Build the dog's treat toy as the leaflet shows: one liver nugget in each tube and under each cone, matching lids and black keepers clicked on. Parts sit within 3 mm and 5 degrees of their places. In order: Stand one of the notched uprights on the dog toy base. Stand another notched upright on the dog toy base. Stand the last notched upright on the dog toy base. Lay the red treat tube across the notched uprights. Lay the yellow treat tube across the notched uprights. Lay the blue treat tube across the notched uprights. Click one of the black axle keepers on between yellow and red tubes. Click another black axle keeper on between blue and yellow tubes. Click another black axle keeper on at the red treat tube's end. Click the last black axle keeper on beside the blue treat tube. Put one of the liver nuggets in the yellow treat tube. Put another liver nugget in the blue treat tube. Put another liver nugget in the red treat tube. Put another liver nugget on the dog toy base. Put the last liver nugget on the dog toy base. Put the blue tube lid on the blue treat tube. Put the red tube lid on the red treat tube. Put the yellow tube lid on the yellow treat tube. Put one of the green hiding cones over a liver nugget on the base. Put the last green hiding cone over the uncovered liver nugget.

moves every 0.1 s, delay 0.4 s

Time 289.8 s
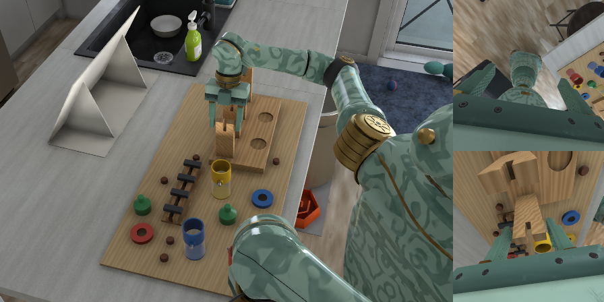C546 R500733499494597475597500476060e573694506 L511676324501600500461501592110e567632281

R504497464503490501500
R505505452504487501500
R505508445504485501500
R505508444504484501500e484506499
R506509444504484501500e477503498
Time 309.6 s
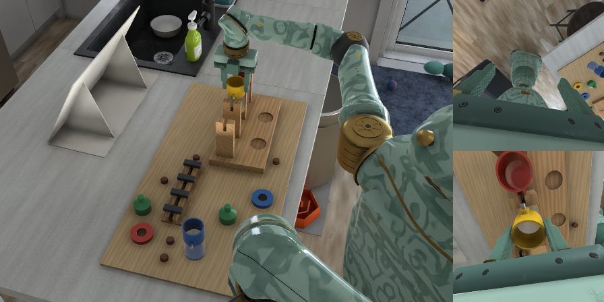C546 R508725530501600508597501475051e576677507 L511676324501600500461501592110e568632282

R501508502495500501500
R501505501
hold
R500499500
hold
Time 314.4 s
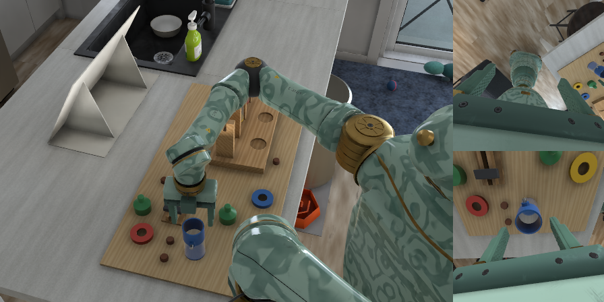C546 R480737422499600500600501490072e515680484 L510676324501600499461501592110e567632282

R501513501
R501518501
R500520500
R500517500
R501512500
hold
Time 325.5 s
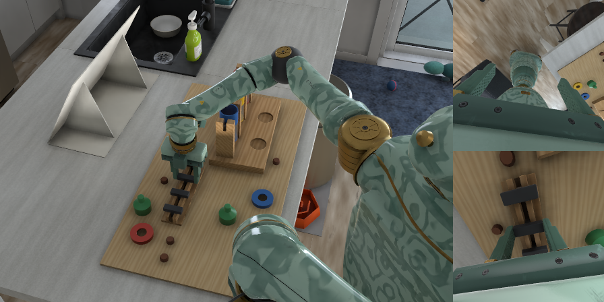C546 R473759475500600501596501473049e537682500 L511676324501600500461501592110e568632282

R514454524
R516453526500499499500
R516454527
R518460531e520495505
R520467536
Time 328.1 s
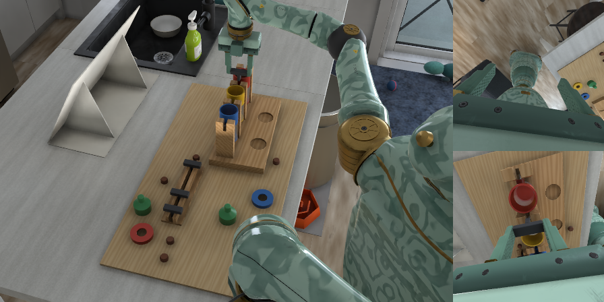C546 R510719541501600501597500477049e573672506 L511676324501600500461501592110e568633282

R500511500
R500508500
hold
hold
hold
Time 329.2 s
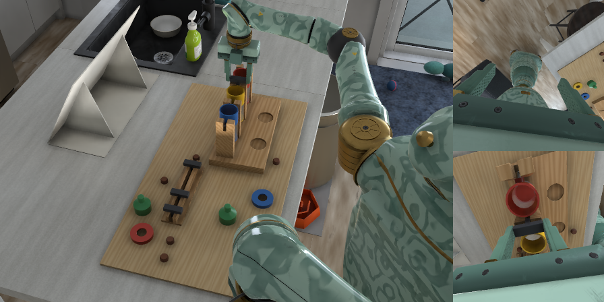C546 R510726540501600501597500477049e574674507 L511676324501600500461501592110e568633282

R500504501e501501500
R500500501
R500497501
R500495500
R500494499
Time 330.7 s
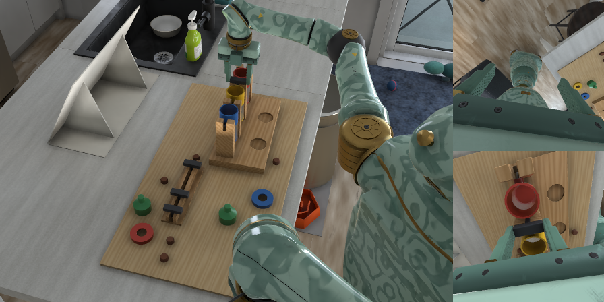C546 R510726541500600502597500476060e574675507 L511676324501600500461501592110e567632282

R500491500
R499482499
R497478494
R495481488
R491488480e497498500
R486495472500500500509e496502500
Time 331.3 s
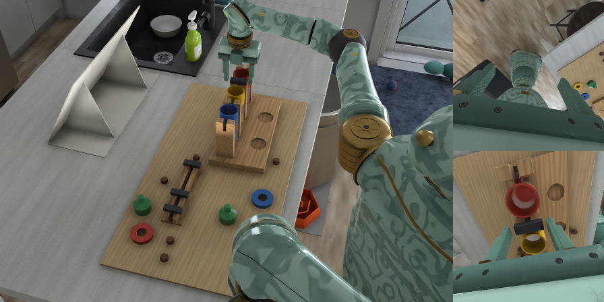C546 R510726541500600502597500476061e574675507 L511676324501600500461501592110e567632282

R481502463e492506501
R478505456e489508501
R477507452499501500500e485509501
R477508452e483507500
R476507452e478506499
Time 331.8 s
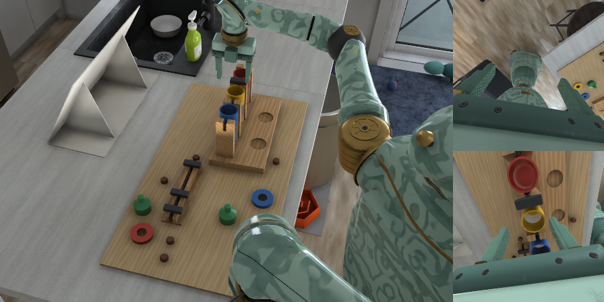C546 R505718531500600502597501476070e573672506 L511676324501600499461501592110e568633282

R477507452500500500500e476509499
R477507453
R477508455
R479516458499501500500
R481523461
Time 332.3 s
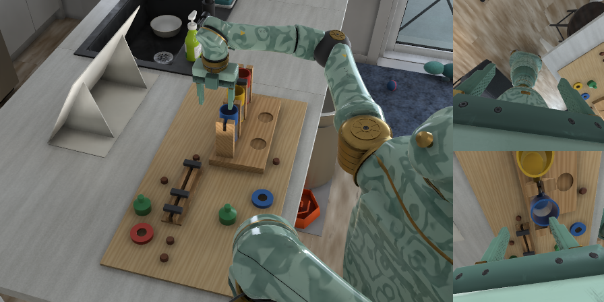C546 R492722506500600501597500475070e565676507 L511676324501600499461501592110e568633282

R481528463
R482530462
R481531461500500501500
R481531462
R483529467
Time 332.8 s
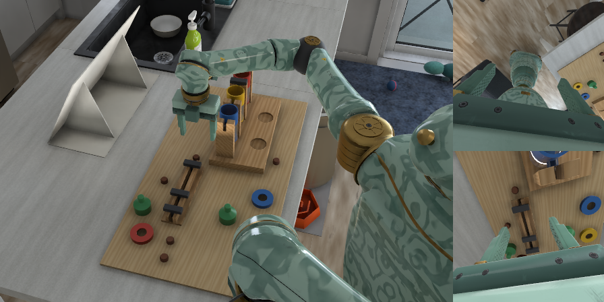C546 R481730484500600501596500474070e551679505 L510676324501600499461501592110e567632281

R486525472
R491520482
R496515491
R499509498500501500500
hold
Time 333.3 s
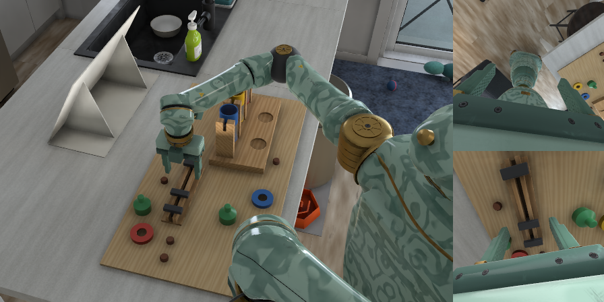C546 R471746465500600502596500474070e535681499 L510676324501600499461501592110e567632281

hold
hold
R501504501499499501500
R501509501
R500514501
R500516500
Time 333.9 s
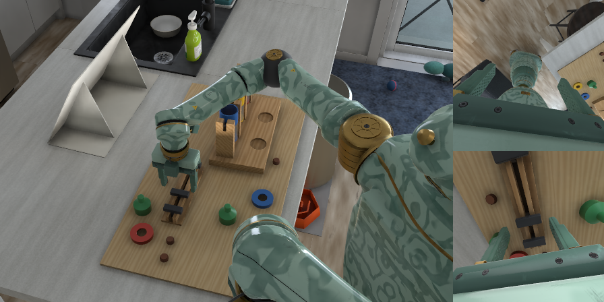C546 R469751462500600502596500473070e530682496 L511676324501600500461501592110e567632281

R500514500
R501509500
hold
hold
hold
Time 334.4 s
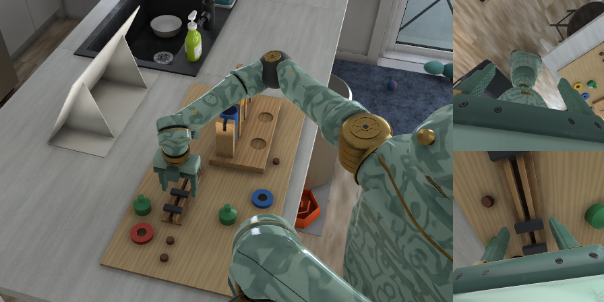C546 R469758462499600501596501474070e530683496 L510676324501600500461501592110e567632281

R500500500500500500466
hold
hold
hold
hold
hold
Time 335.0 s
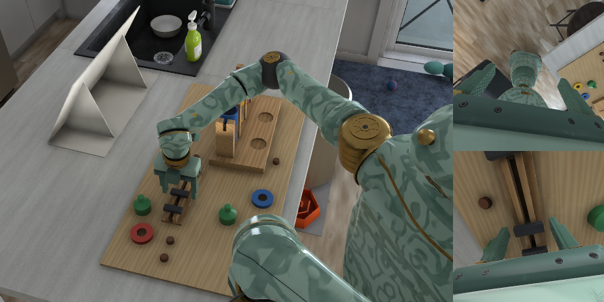C546 R469759462499600501596501474064e530683496 L511676324501600500461501592110e567632281

R501488500
R501477501
R504470506
R509468514
R516464524
R520462532e531497515
R523461536500499499500e532498513
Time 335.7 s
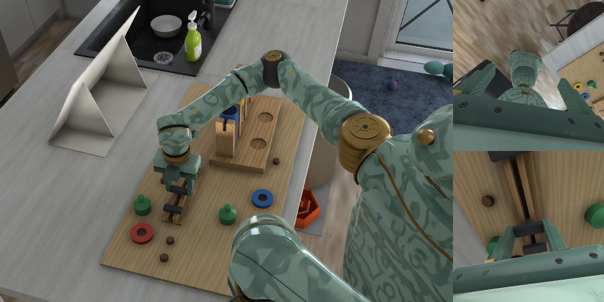C546 R469755462499600501596501474049e531683496 L510676324501600500461501592110e567632281

R523461537500499499500e531499511
R523460536
R523462536
R523468536
R523475537500499499500
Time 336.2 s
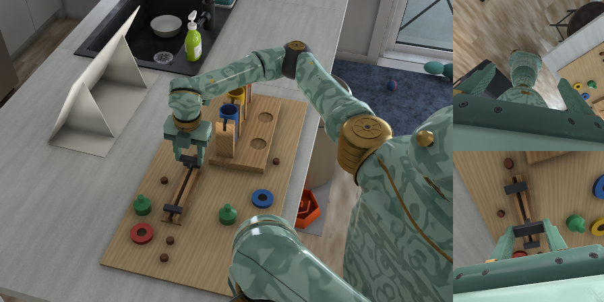C546 R477736475499600500597501474049e544680503 L511676324501600500461501592110e567633282

R525483542
R528489547e532495503
R529492548500500500500
R528493546500499500500
R521498535
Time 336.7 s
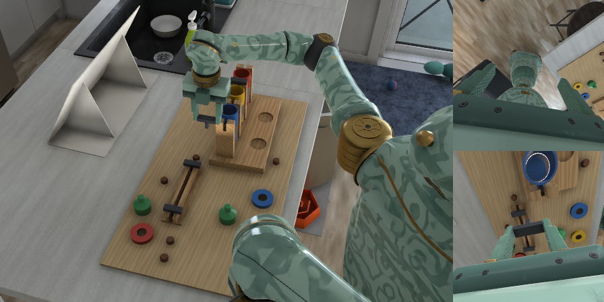C546 R489719494499600500597501475049e559677506 L511676324501600500461501592110e567632282

R514505522
R507511512
R504513507
R502508504
hold
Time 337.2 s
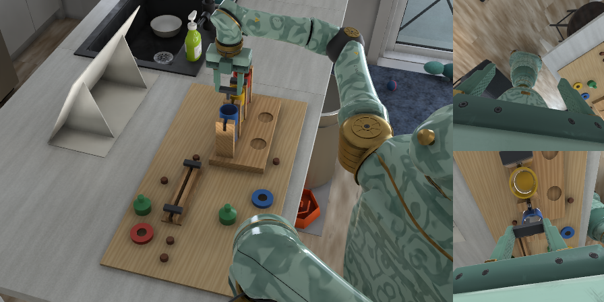C546 R502715515499600499597500476049e573674507 L511676324501600500461501592110e567632281

R501500500
hold
hold
R500503500501500500500
R500506499e500505500
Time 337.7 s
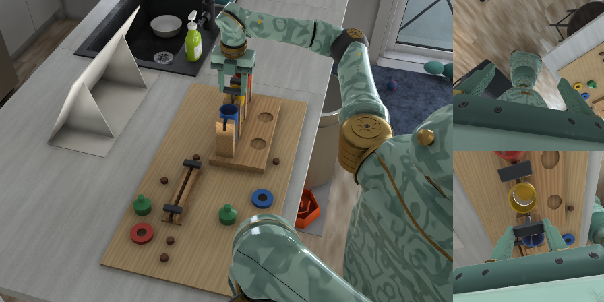C546 R505719520500600500597500476049e575675507 L511676324501600500461501592110e567632281

R500506499501500500500e500506500
R500506500e501505500
R500508500e501503500
R501511500e501504500
R501508500e501504500
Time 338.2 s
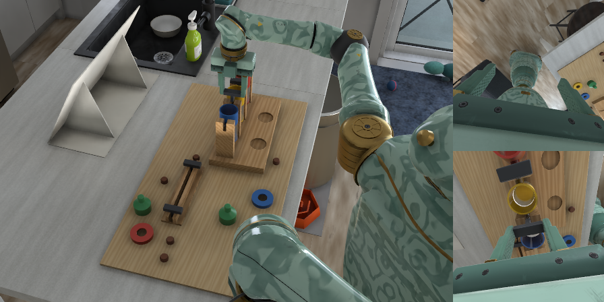C546 R505721520500600501597500476049e576675507 L511676324501600500461501592110e567632282

Re501502500
hold
hold
R500503500
R500508500
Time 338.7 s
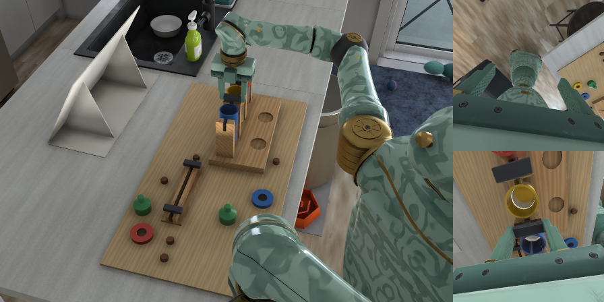C546 R505725520500600501597500476049e576678507 L511676324501600500461501592110e568633282

R500510500
R501509500
R500510501
R500509501
R500505501
R501500501
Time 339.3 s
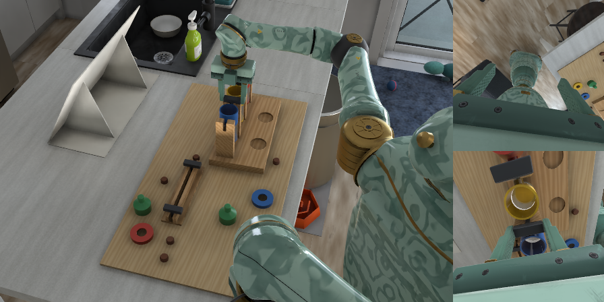C546 R505727520499600502597501476049e576678507 L511676324501600500461501592110e568633282

R501497501
R500495500
R501494499
hold
hold
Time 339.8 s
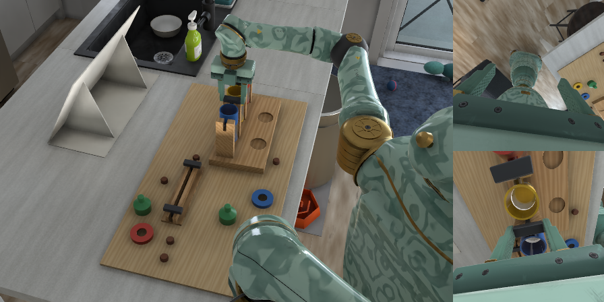C546 R505727520500600501597500476049e576678507 L510676324501600500461501592110e567633282

hold
R500502500
R500503500500500500512e497505501
R500502500
hold
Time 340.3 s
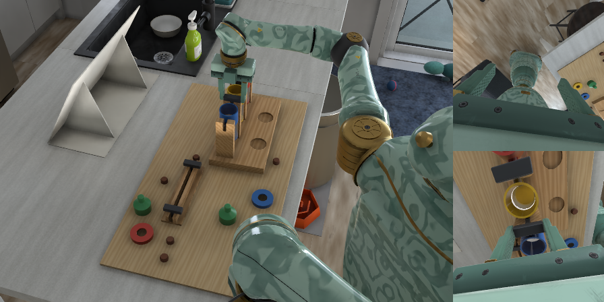C546 R505726520500600501597501476049e576677507 L511676324501600499461501592110e568633282

hold
R500500499
hold
hold
hold
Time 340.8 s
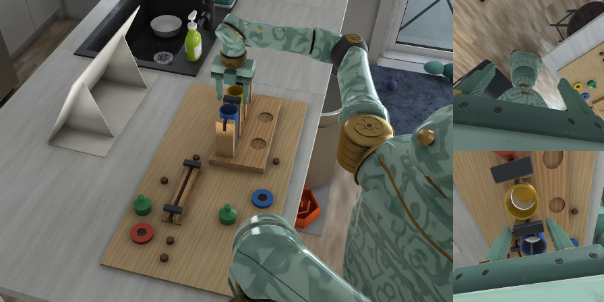C546 R505727520500600501597501476061e576679507 L511676324501600500461501592110e567632281

R500490500
R499481498
R496478494
R491481489500500500509
R485489483500501500500
R480498476e481502500
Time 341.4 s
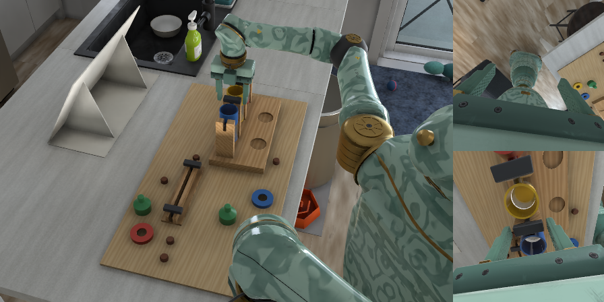C546 R505726520500600501597501476061e576678507 L511676324501600499461501592110e567632282

R473506468500501500500e474508500
R467510462500501500500e467509498
R464512459e462507496
R466514460500501500500e464508495
R470515465
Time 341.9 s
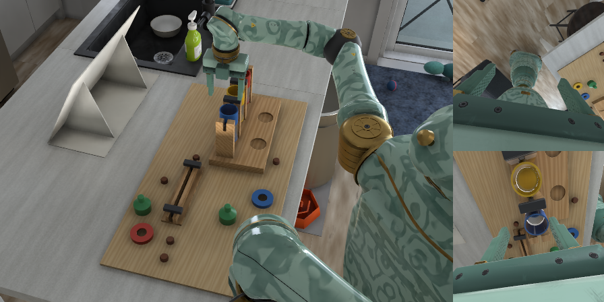C546 R500718514500600501597501475070e570675507 L511676324501600499461501592110e567632282

R477519473
R486530484
R492540491499501501500
R497545497
R499544499
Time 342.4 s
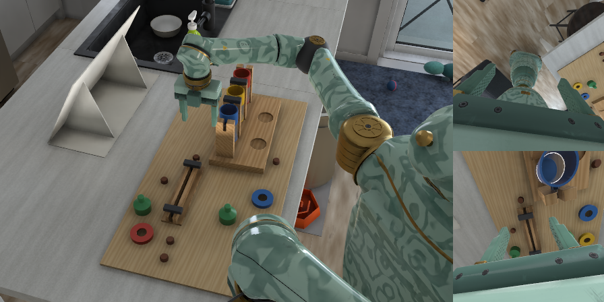C546 R481725493500600502596500474070e552679505 L510676324501600500461501592110e568632282

R500535501
R500524501
R501511501
R502503500500500500500
hold
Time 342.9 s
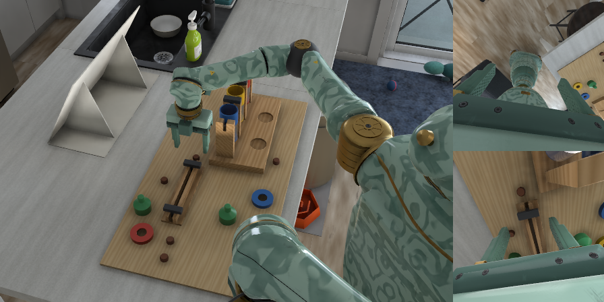C546 R477745488500600501596501473070e547681503 L511676324501600500461501592110e568632281

hold
R500505501
R500511501500500499500
R500515501
R500516500e497504500
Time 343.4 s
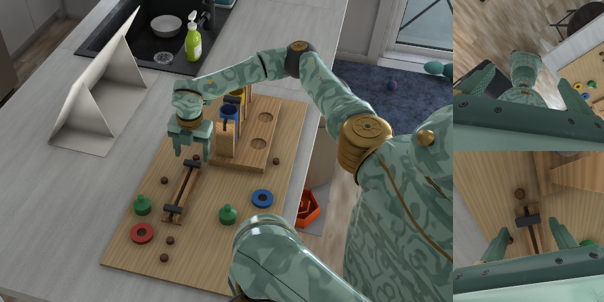C546 R477751488500600501596501473070e546681503 L511676324501600500461501592110e568632281

R501513500e497504499
R501509500e498502500
R500504500e499500500
Re499500500
hold
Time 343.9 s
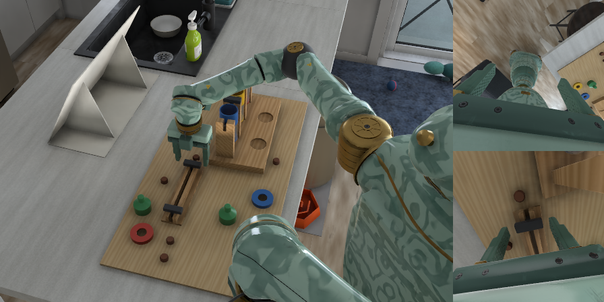C546 R477757489501600501596500473070e544682502 L511676324501600500461501592110e567632282

R501500500500500500466
R501500500
hold
hold
hold
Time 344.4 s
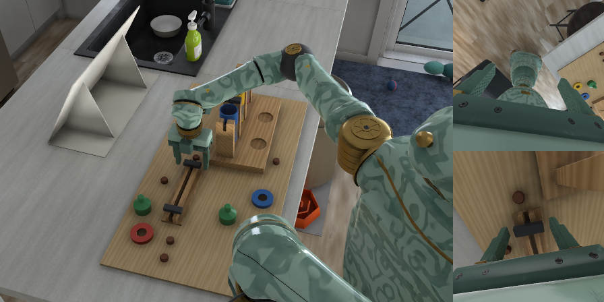C546 R477759489500600501596500473070e543682502 L511676324501600500461501592110e568633282

hold
R500488500
R500475500
R501460500
R501450501
R502445502e506499503
R502446503
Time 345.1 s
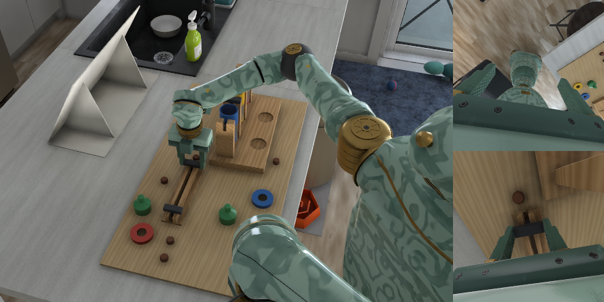C546 R477758489500600501596500473049e544682502 L510676324501600500461501592110e568633282

R505455509500499500500
R510466518
R517474532
R522479542
R525481548
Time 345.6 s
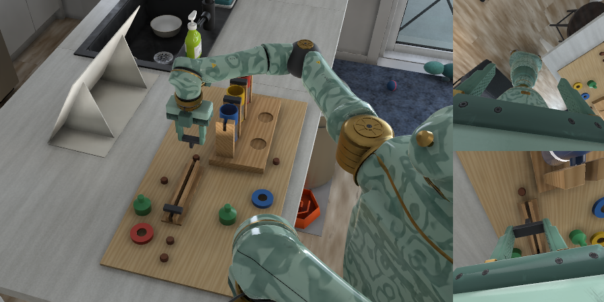C546 R477733489500600501596500473049e548681504 L511676324501600500461501592110e568632282

R526482548500499500500
R526486548e521495503
R526490548
R526495550
R526498551
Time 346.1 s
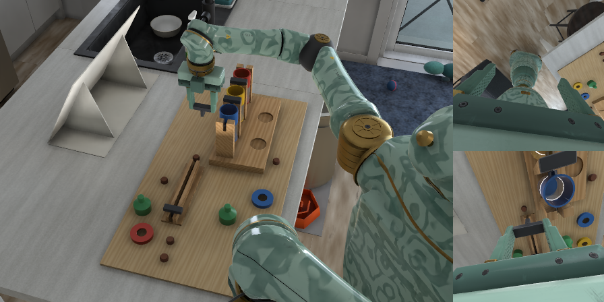C546 R486720506500600501596500474049e557677506 L511676324501600500461501592110e567632282

R526499552501499500500
R527499552e502496500
R527499551
R525500549
R520502539501499500500
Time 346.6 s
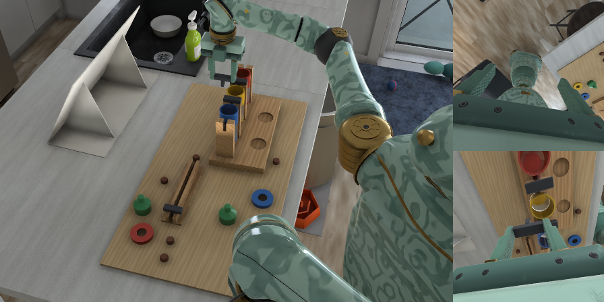C546 R500715532500600500597500475049e566673507 L511676324501600500461501592110e567632281

R514506527
R507511516
R503513508
R501509503
R501503501
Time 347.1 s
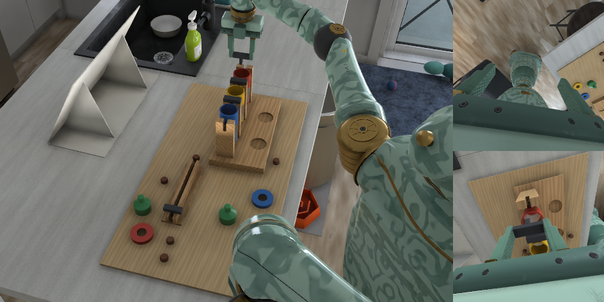C546 R513715555500600500597500476049e564671506 L511676324501600500461501592110e568632282

hold
hold
R500503500
R500507501
R500507501
